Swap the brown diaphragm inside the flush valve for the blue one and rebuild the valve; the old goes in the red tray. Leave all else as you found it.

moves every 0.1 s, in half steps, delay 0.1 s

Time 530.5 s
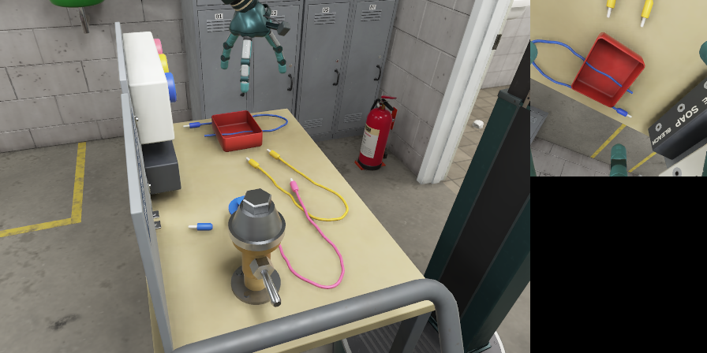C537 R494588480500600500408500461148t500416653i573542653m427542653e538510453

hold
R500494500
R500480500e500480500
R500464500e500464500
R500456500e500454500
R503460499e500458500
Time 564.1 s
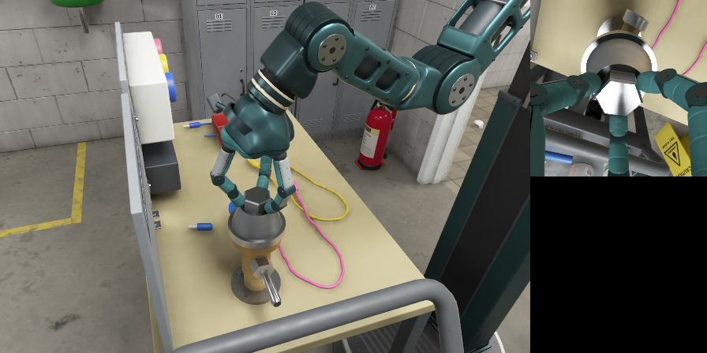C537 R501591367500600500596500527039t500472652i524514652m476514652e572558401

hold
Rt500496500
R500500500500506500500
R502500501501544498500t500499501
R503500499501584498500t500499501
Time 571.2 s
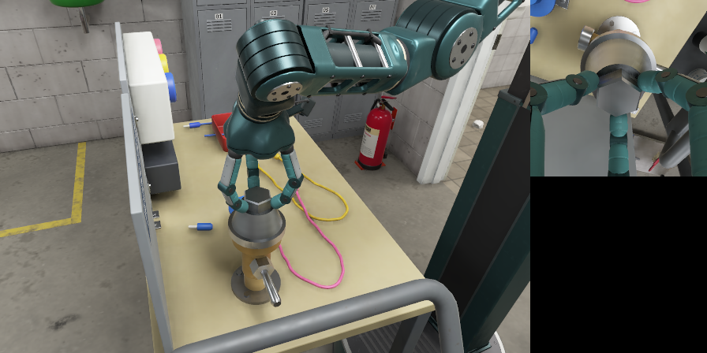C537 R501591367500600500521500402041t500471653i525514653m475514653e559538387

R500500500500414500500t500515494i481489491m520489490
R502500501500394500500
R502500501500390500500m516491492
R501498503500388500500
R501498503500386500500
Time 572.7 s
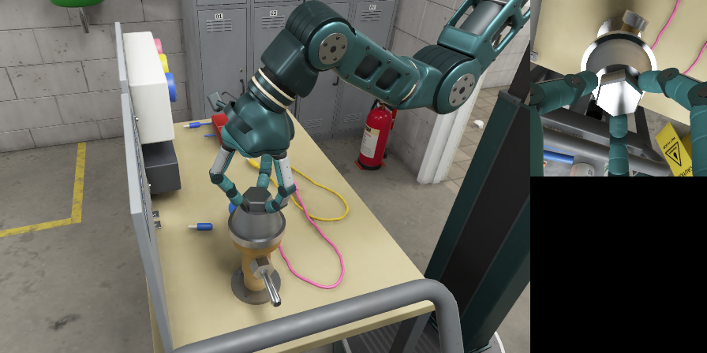C537 R501591367500600500597500524043t500470652i526515652m474515652e572558401

R499500497500606500500t500499500i502501500m498501500
R499500497502612501500
R499500497503612499500
R498500499501612498500t500501501i498499501m502499501
R497500501500610500500t500507501i493496501m507496501
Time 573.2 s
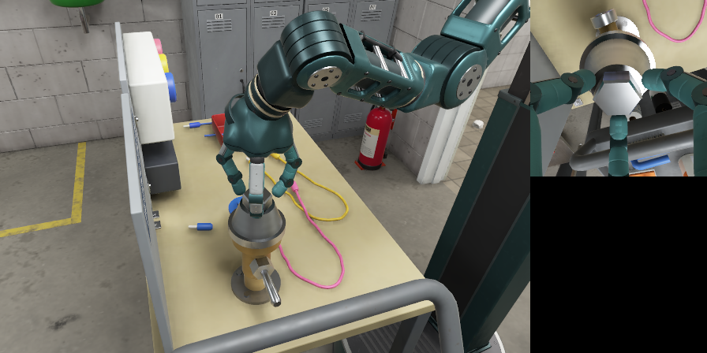C537 R501591367501600500572499431049t500467652i529516652m472516652e565547390

R499498502502602501500t500501500i499499500m501499500
R499498502502564501500t500506498i492496497m508496497
R500498500500524500500t500510495i487492493m514492493
Rt500517494i480488491m520488491
R500500500500492500500t500514495
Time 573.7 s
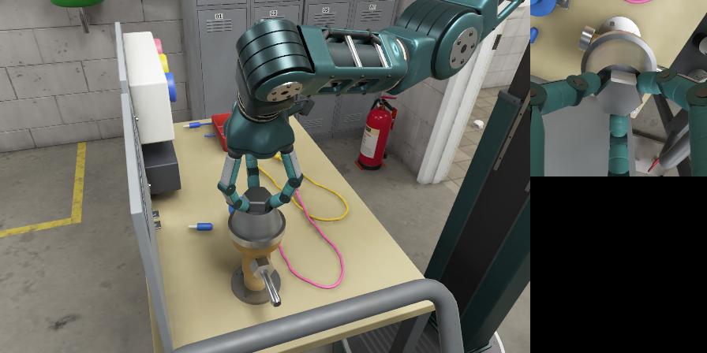C537 R501591367500600500521500402037t500473651i523513651m477513651e559537387

R500498500500454500500
R500498500500414500500
R500500500500394500500
R500500500499388502500
R502500501499388502500
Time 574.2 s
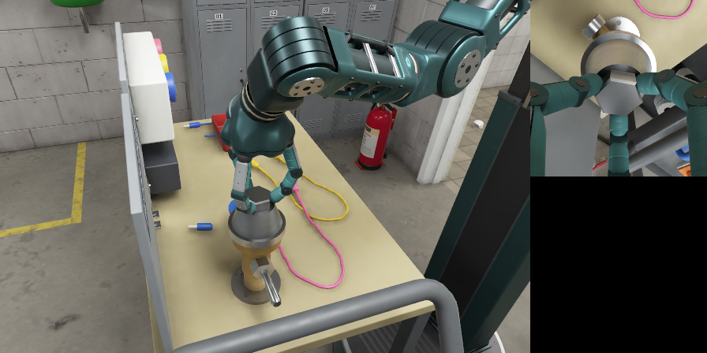C537 R501591367501600500567500426035t500474651i522513651m478513652e565547390

R502500501500388500500
R502500501500388500500
R502498501500396500500
R500494500500434500500
R500490500
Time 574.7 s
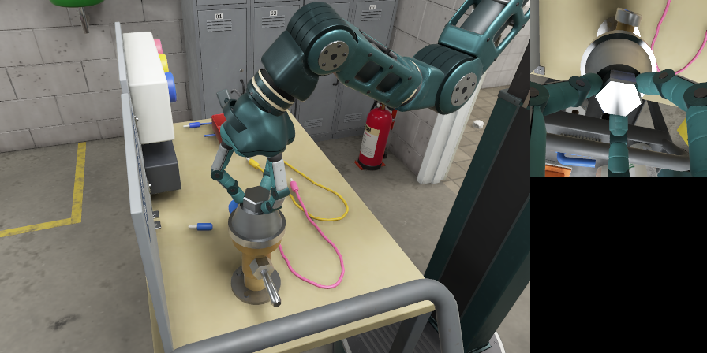C537 R501591367500600500599500516035t500474651i522513652m478513652e572557400

hold
hold
hold
R502486501500502500500t500516493i478488488m522487488
R502472501499506502500t500517493i477487488m523487487
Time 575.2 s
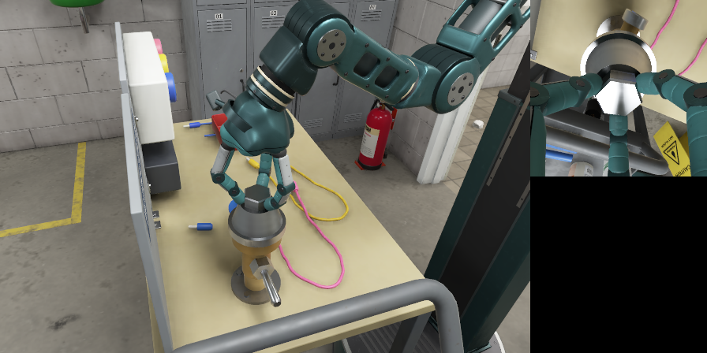C537 R501590367501600500596499527035t500474651i522513652m478513652e571557401

R502448501499512502500
R511432502500514500500m523487487
R541434504501512498500
R574450505
R598474509
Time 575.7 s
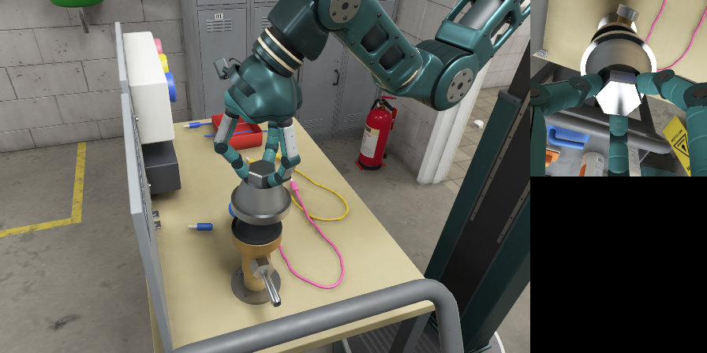C537 R504577368500600500598500518034t500475651i522513651m478513652e570555399

R606490512500496500500
R609498512500494500500
R609500512501492498500
R607502511501492498500
R607508511501492498500
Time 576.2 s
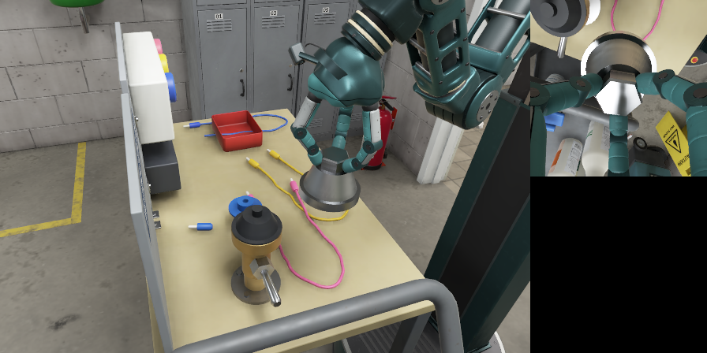C537 R531574370499600499598501520034t500475651i522513651m478513652e584565401

R602522510501494498500
R595540510501494498500
R578564507
R556582507499496497500
R531596504
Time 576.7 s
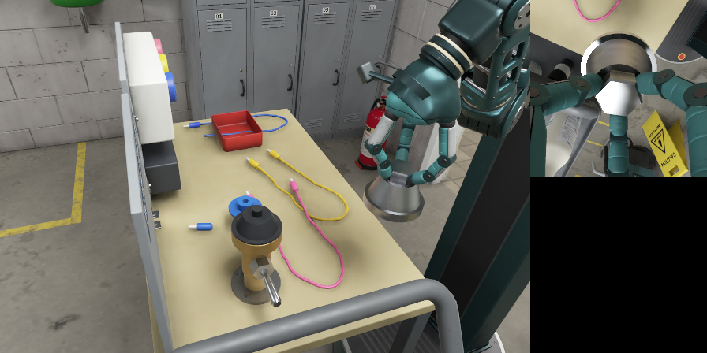C537 R558585373499600500597501526034t500475651i522513651m478513652e607575414

R513602502
R504604501500500500500
R503602499
R500596500
R500582500
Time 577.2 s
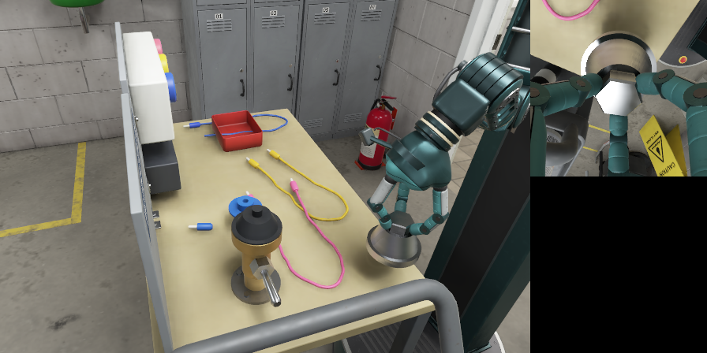C537 R561612373501600500596499527034t500475651i522513651m478513652e618577426

R500558500
R500534500i477488488m524487487
R500514500i477488488m524487487
Ri477488488m524487487
Ri477488488m524487487
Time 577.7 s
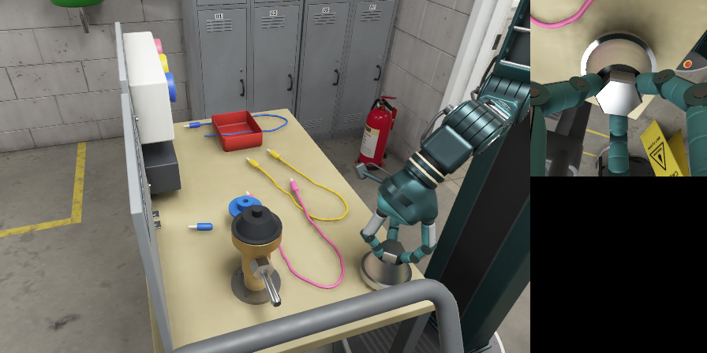C537 R561624373500600500596500527034t500475651i522513651m478513652e619577428

Ri477488488m524487487
Ri477488488m524487487
R497500501i477488488m524487487
R497504501i477488488m524487487
R497506501i477488488m524487487
R500506500i477488488m524487487
R500506500i477488488m524487487
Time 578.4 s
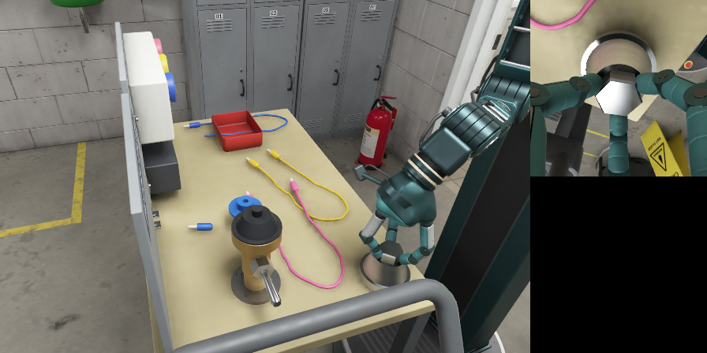C537 R560625373500600500596500527034t500475651i522513651m478513652e619577428

R500506500i477488488m524487487
R500506500i477488488m524487487
R500506500i477488488m524487487
R500498500i477489488m524487487
Ri477489488m524487487
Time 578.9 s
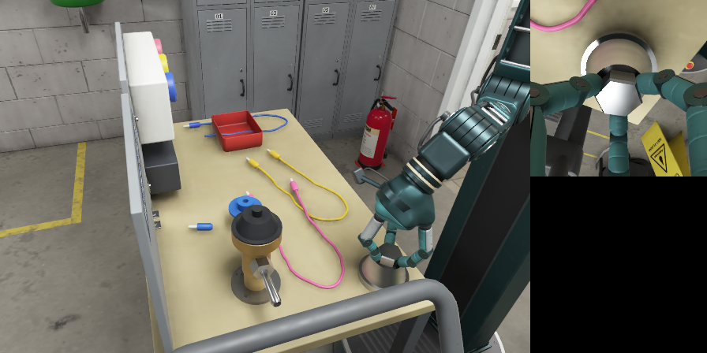C537 R560627373500600500596500527034t500475651i522513651m478513651e619577428

Ri476489488m524487487
Ri476489488m524487487
R502498501i476489488m524487487
Ri476489488m524487487
R502500501t500514494i480490490m521489490
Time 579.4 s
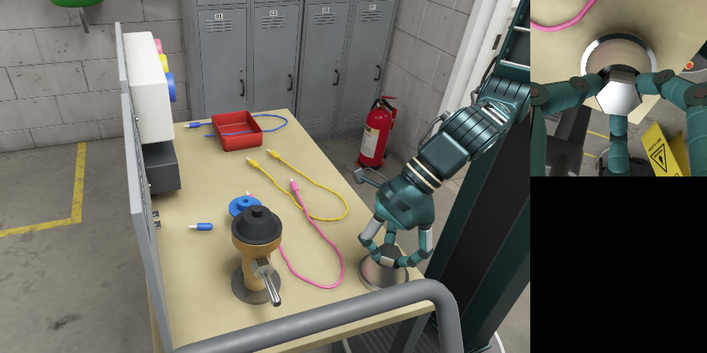C537 R560627373500600500596500527034t500475651i522513651m478513652e619577428

Rt500506498i491496497m509495497
R500500500t500499500i500500501m499500500
Rt500499500i501501500
Rt500498500i501501500m499501500
Rt500498500i502501500m499501500
Rt500496500i503502500m497502500
Rt500497500
Ri503502500m497502500
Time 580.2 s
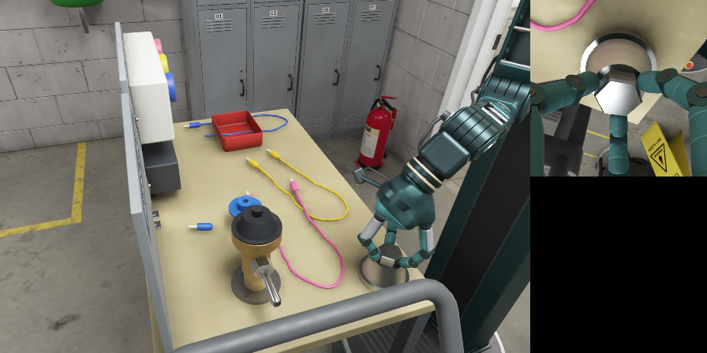C537 R560627373500600500596500527041t500471652i525514652m475514652e619577428

Rt500498500
Ri502501500m498501500
R500490500t500498501
R500478500
R500454500
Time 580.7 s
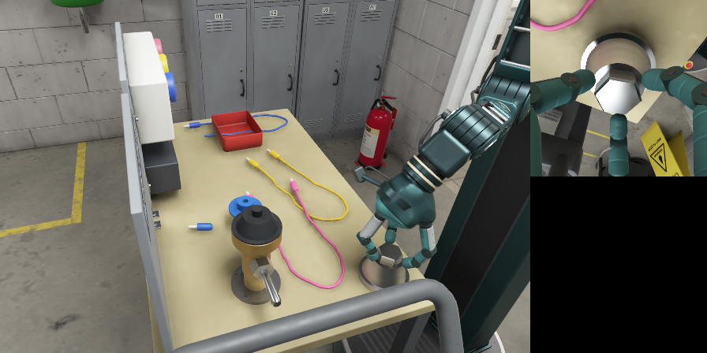C537 R560625373500600500596500527049t500467652i528516652m471516652e619577428

R500428500
R497410498
R491400499
R475398497
R459406496503502499500t500502500i499499500m501499500
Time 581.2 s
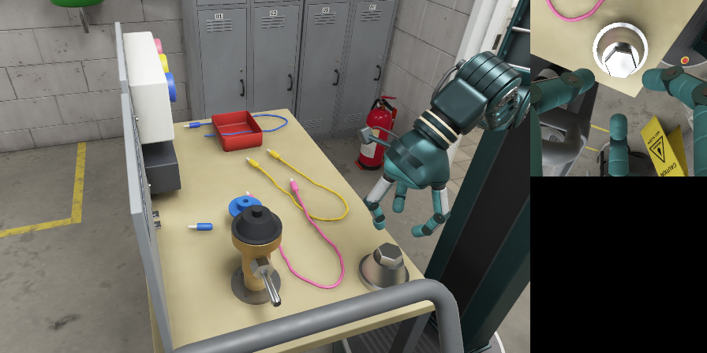C537 R559604373500600499596500527050t500467653i529517652m471517652e616577424

R437424493503504499500t500508500i494497500m506497500
R416442491501504498500t500511500i490494500m510494500
R402464491500504500500t500505498i494497498m506497498
R395480490500506500500t500501500i499500500m501500500
R395492490500506500500t500502500i498499500m502499500
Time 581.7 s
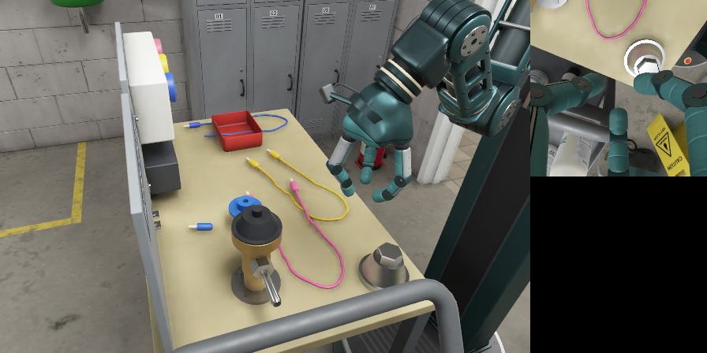C537 R539588371500600500597500524032t500476652i521512651m479512651e597572409

R396498489499506502500t500505499i494497499m506497499
R396500489501504503500t500501500i500500501m500500501
R396502489501504503500t500499500i501500500m499500500
R402506491499504502500t500506498i493496497m507496497
R414510491499504502500t500500501i500500501m500500501
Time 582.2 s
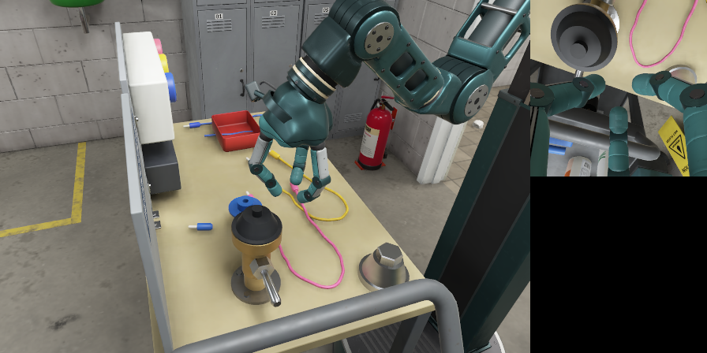C537 R511587368501600501598499519030t500477652i520512652m480512652e579562402

R444518493499504502500t500502499i496498499m504498499
R476524496t500508497i490494495m510494495
R494520498t500499501i502501501m499501501
hold
hold
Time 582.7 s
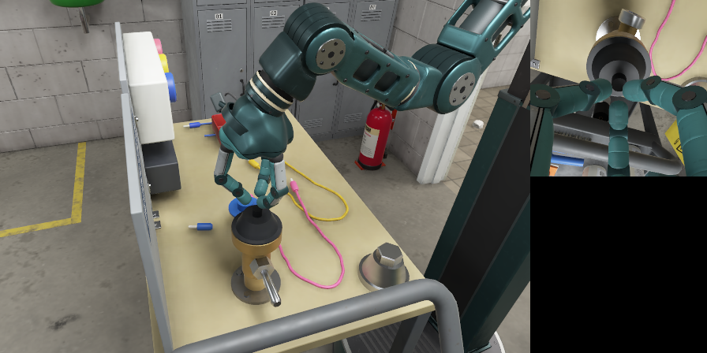C537 R501592367501600500599499517016t500482651i514508650m487508650e571557400

hold
R501510498
R503520499
R503526499
R500524500
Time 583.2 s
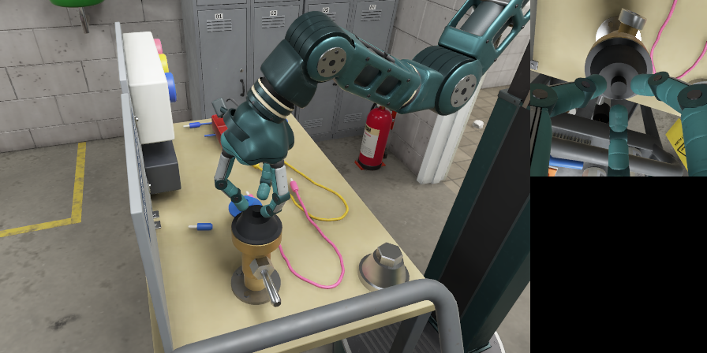C537 R501594367500600500599500517026t500478653i519511652m482511652e572558401

R500516500
hold
hold
Rt500503500i498499500m502499500
Rt500505500i496498500m504498500
Rt500505500
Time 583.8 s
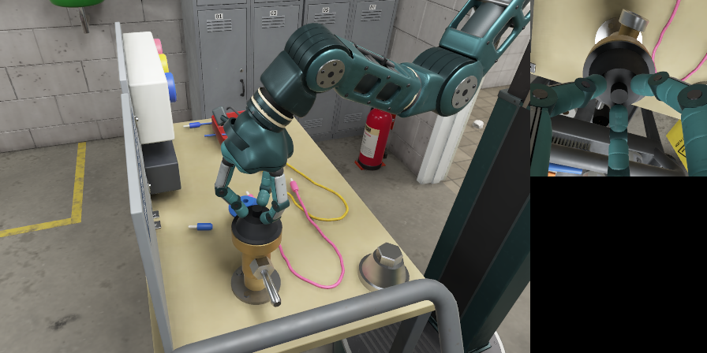C537 R501597367500600500599500517026t500479653i519511652m482510652e573559401

Rt500501500i496497500m504497500
Ri496497500m504497500
Rt500498500i496497500m504497500
Ri498499500m505497500
Rt500504498i496497497m504498497
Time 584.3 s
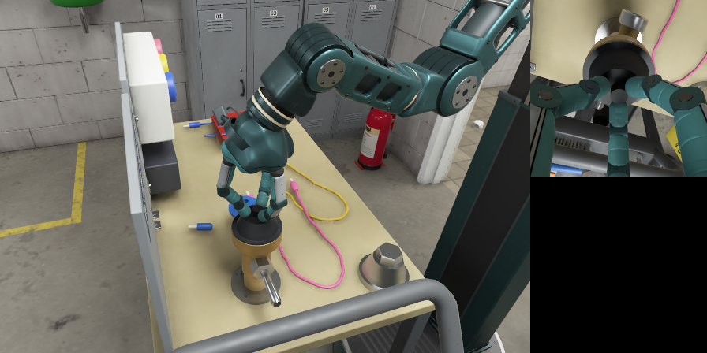C537 R501597367500600500599500517016t500481653i514508653m487507653e573559401

Rt500510496i490494494m510494494
Rt500514494i484491490m515491490
Ri484491490m515491490
hold
hold
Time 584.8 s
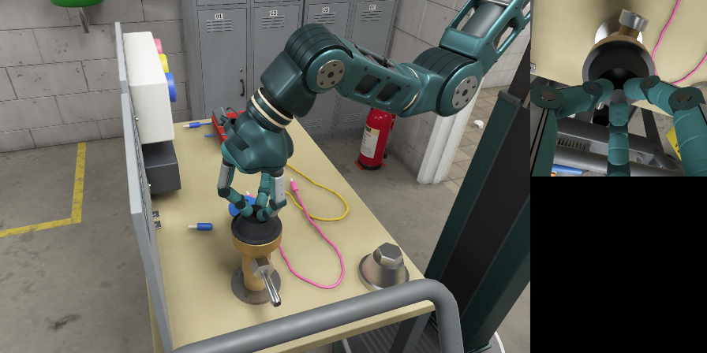C537 R501597367500600500599500517011t500486651i512507652m489506652e573559401

hold
R500486500
R502470501
R508446506
R523432513
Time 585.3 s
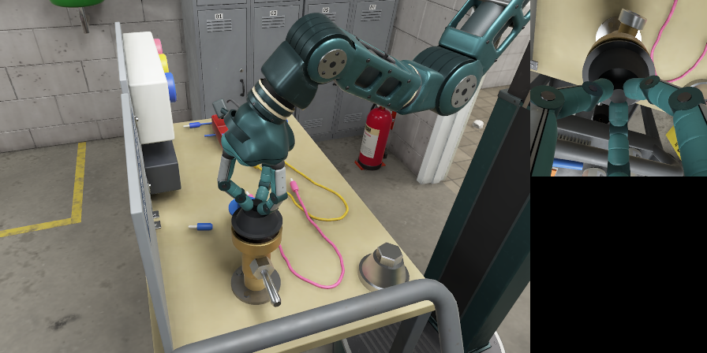C537 R501593367500600500599500517011t500486651i512507652m489506652e573558401

R550444532499504502500
R578474549
R591504558501506498500
R589524557501506498500
R574556548
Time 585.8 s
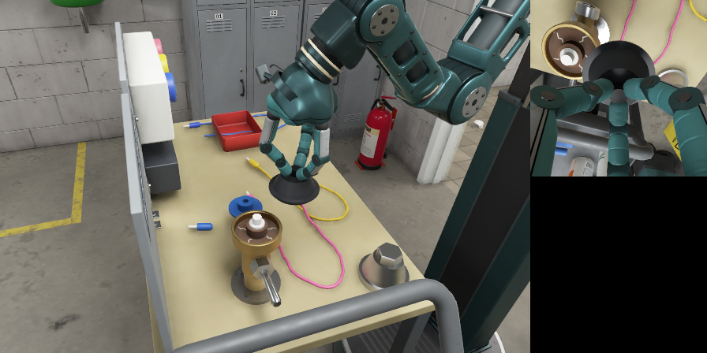C537 R518585378499600499599501514011t500486651i512507652m489506652e581565406

R554584535501502498500
R530602520501502498500i484492491m515492491
R513610509i484492491m515493491
R503612502i484492491m515493491
R500610500i484492491m515493491
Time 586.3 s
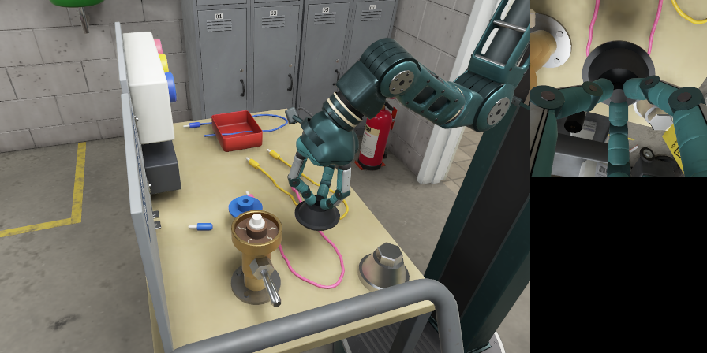C537 R528612384500600500599500512011t500486651i512507652m489506652e601574417

R500598500i484493491m515493491
R500580500i484493491m515493491
R500554500i484493491m515493491
R500532500i484493491m515493491
R500516500i484493491m515493491
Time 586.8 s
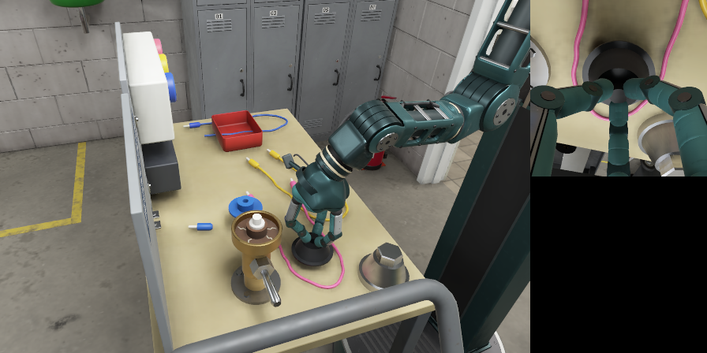C537 R528630384500600500599500512011t500486651i512507652m489506652e603575418

R500510500i484493491m515493491
Ri484493491m515493491
Ri484493491m515493491
Ri484493491m515493491
Ri484493491m515493491
Rt500508497i487495494m512495494
Rt500503499i496498498m504498498
Rt500499500i501500500m499500500
R500502500t500499500i501501500m499501500
